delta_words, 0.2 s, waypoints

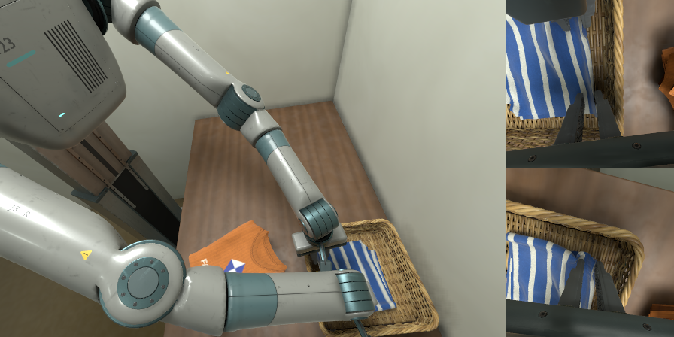R 139 732 80, 10 99 5, -98 10 -17, 19. L 115 732 204, 12 99 -5, -98 11 -17, 19. Base. Camera 764, -10 79 61, 99 12 0

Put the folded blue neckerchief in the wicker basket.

R up 13 near 1 tipaway 0 L right 1 up 12 away 1 tipaway 0 B500500500
